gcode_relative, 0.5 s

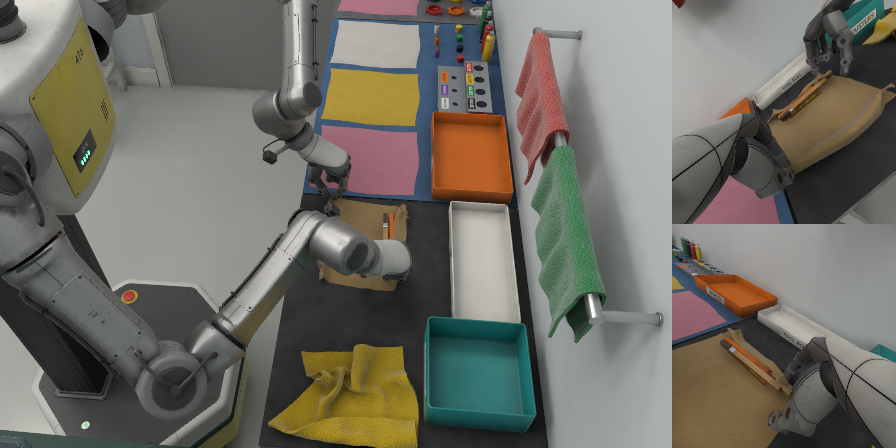R 639 -41 38, -14 28 -95, 96 29 -5, 31, tips 13 19 134, 17 84 136, 6 47 80, -11 44 71. L 525 155 33, 2 0 -100, -99 12 -2, 0, tips 17 -43 132, 18 -58 133, 7 -49 67, -11 -46 60. Base. Camera 608 -766 1036, -5 64 -77, 100 7 0

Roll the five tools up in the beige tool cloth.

T1 G91 G1 X-7.5 Y5.2 Z5.4 A0.0 B0.0 C0.0 S30.8
T2 G91 G1 X0.0 Y0.0 Z0.0 A0.0 B0.0 C0.0 S0.3
